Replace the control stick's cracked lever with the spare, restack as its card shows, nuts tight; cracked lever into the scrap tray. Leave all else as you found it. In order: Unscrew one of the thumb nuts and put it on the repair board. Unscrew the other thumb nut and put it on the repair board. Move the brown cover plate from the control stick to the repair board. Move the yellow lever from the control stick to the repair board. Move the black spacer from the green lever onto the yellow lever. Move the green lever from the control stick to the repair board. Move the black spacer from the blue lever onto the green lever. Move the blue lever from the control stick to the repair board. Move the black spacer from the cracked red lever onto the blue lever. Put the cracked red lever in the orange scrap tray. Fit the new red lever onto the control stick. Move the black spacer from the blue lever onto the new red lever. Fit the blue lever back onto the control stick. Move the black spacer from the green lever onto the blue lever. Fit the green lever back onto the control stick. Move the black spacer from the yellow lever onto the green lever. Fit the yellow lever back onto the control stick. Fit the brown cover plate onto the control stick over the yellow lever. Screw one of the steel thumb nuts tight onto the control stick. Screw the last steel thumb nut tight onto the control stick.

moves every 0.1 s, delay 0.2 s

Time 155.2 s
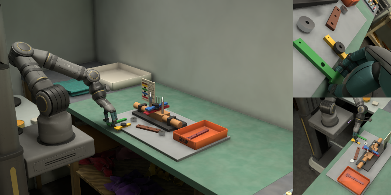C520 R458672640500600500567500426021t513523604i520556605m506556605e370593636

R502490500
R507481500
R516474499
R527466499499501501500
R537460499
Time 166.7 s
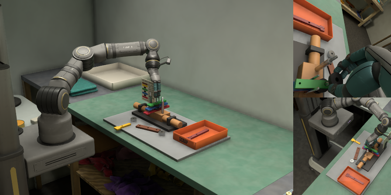C520 R509642651500600500505500400018t513523604i520554606m506554605e431601652

R501501499
R500502499
hold
hold
hold
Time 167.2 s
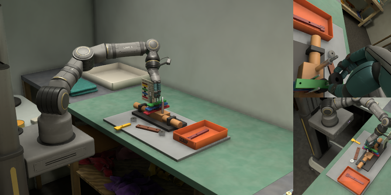C520 R509643651500600500506500400018t513523604i520554606m506554605e431601652

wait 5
R500506499
R500513499t502511497i499494498m499496498
R500517499t501504499i500498499m500499499
R500516500t500499500i500501500m500501500
R500511499t500499500i500501500m500501500
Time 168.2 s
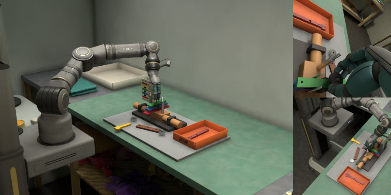C520 R509645651500600500505500400019t513523604i520554606m505554605e431602652

R500506499t500498500i500502500m500502500
Rt500498500i500502500m500503500
Rt500495500i500507500m500506500
Rm500507501
Rm500506501
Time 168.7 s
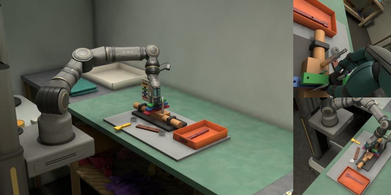C520 R509649651500600500506500400026t513519604i521558606m505558604e430604653

Rm500502501
hold
R501496500
R501489500
R499481499t500499500i499501500m500501500
R497475497500499500500
